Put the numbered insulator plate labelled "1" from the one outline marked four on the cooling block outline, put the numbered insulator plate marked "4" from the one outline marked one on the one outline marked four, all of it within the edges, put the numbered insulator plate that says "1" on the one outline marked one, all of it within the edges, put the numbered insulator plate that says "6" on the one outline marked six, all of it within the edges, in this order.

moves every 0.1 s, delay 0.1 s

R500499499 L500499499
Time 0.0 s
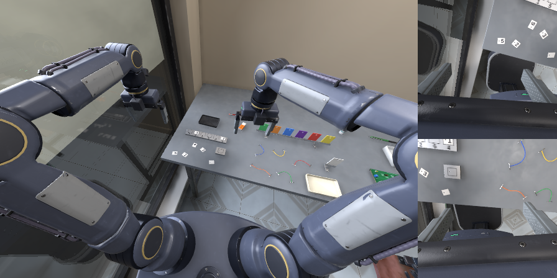C551 R542605340500600500600500490110e577537271 L444600352500600500599500490110e427536275

hold
R501500499 L501500499500500500460
R509500498 L509502502500501500460
R518500497 L519504505500501500460
R530499496 L530509508500502500460
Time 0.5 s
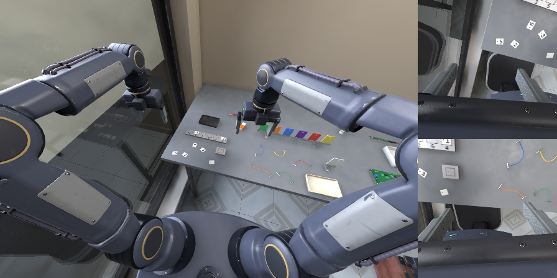C551 R548606340500600500600500490110e578537269 L450601354500600500599500489071e429537278

R538499495 L536514510500502500460
R539499495 L539519511501502500460
R536500495 L541522511501503500460
R526499496 L540522511500503500463
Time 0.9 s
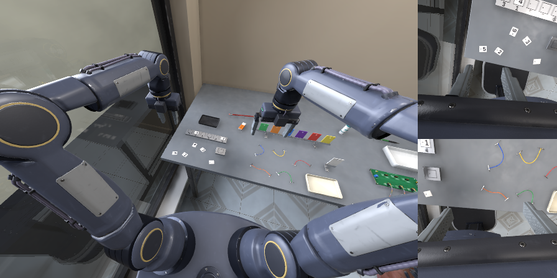C551 R564606338500600500600500490110e581537263 L467610359500600500599500485023e434538287

R518499498 L540523512500503500500
R510499499 L541525512500503499500
L540524511501503499500
L540524512501503500500
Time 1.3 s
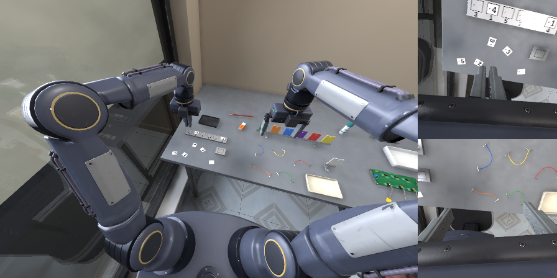C551 R567606338500600500600500490110e581537261 L483620364500600500598500481005e442542299

L540525512500503500500
L539526511500503500500
L538526511501503499500
L538525511501503499500
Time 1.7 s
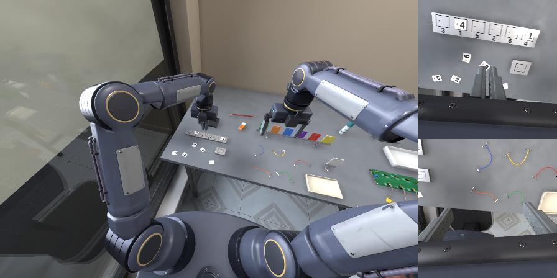C551 R567606338500600500600500490110e581537261 L500632369500600500597500476005e454549310

L539525512
L536524511501502500500
L531521509500503500500
L524516506
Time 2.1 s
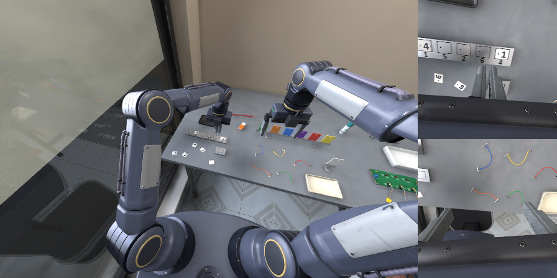C551 R567606338500600500600500490110e581537261 L518643374499600499596500473005e467559319

L516510504501501499500
L507504502
L502501500
hold
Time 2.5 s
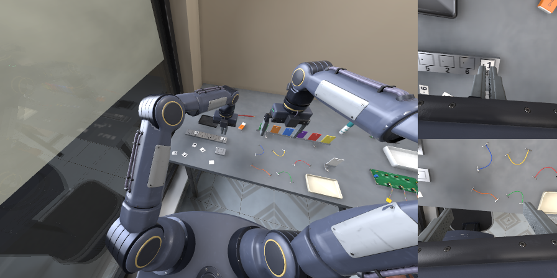C551 R567606338500600500600500490110e581537261 L521645375500600500596500472005e471562320

hold
hold
hold
R499499498 L498499499
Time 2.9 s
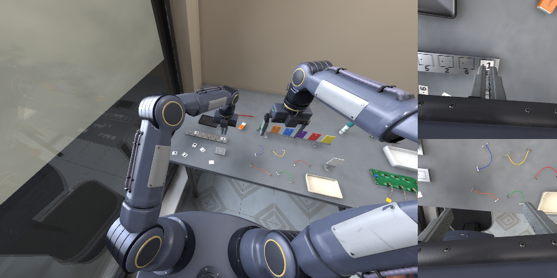C551 R567606338500600500600500490110e581537261 L521645375500600500596500472005e471562320

R498499498 L498498499
hold
R499499499 L499499499
hold
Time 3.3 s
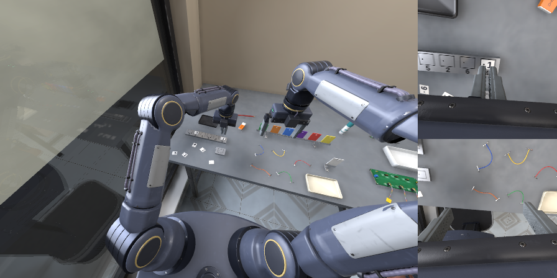C551 R567605338500600500600500490110e581536261 L521645375500600500596500472005e470562320

hold
hold
L499511497
L499521494500501500500
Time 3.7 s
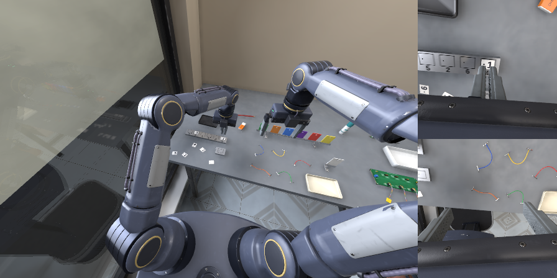C551 R567605338500600500600500490110e581536261 L521649375500600500596500472005e470562320

L499521495
L499514498500500500500
L499509498
L499505499
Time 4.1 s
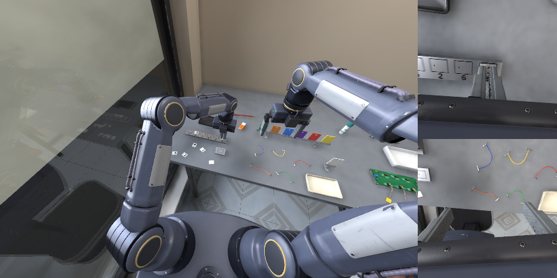C551 R567605338500600500600500490110e581536261 L521655374500600500596500472005e471564322

L500502499
hold
hold
L500501501500507500500
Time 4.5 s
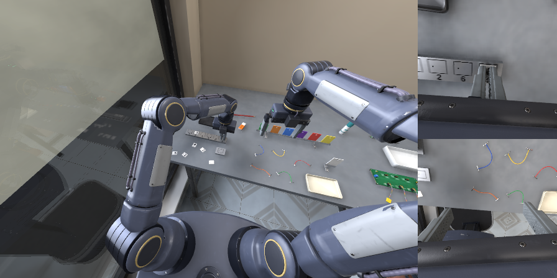C551 R567605338500600500600500490110e581536261 L521655374500600500596500472005e471564322

L500501502500514500500
L501501503500516500500
L501501503500514500500
L501501503500502500500
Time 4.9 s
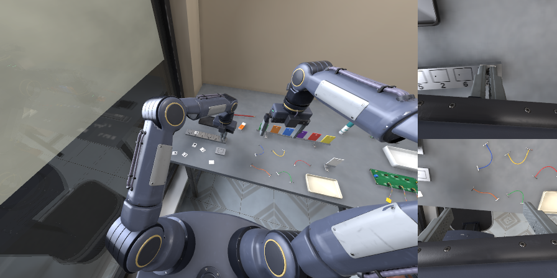C551 R567605338500600500600500490110e581536261 L521655375500600500588500452005e471566323

L500501504500490500500
L500501503500485500500
L500500502500485500528
L500498501500491500500
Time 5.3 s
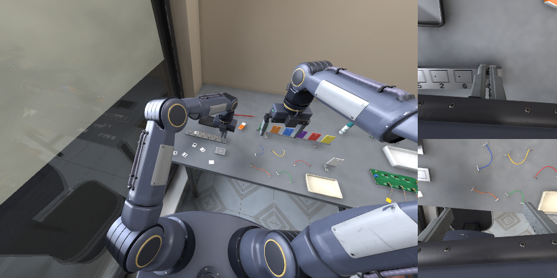C551 R567605338500600500600500490110e581536261 L521655377500600500595500469005e472567323

L500496501
L501495504
L502496507
L502498506
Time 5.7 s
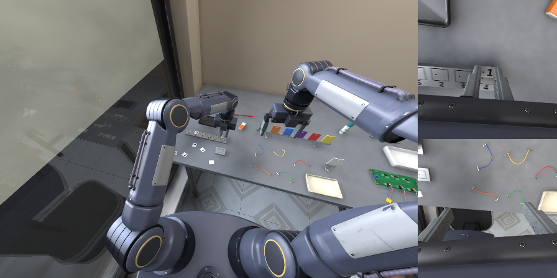C551 R567605338500600500600500490110e581536261 L522653379500600500596500471033e473568324

L501499504
hold
hold
hold
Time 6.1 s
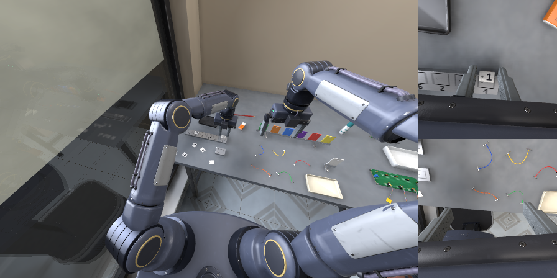C551 R567605338500600500600500490110e581536261 L522653380500600500596500471033e474569324

hold
L499502499
L499504499
L499504499
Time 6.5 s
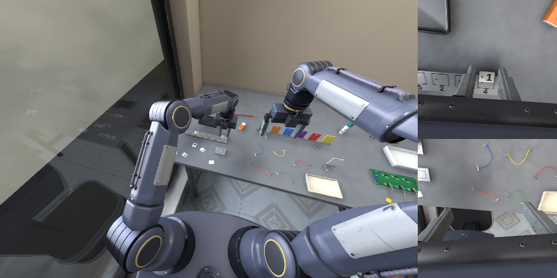C551 R567605338500600500600500490110e581536261 L522655380500600500596500471033e474569324

L500502500
L500501499
L499500499
hold
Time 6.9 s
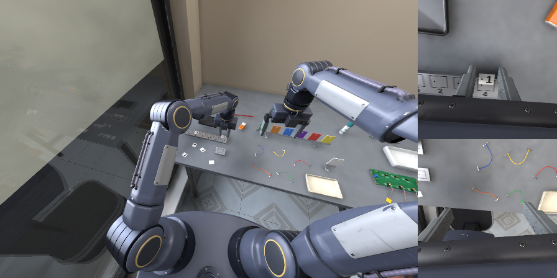C551 R567605338500600500600500490110e581536261 L523655380500600500596500471033e474569325

L499499499500500500489
hold
hold
hold
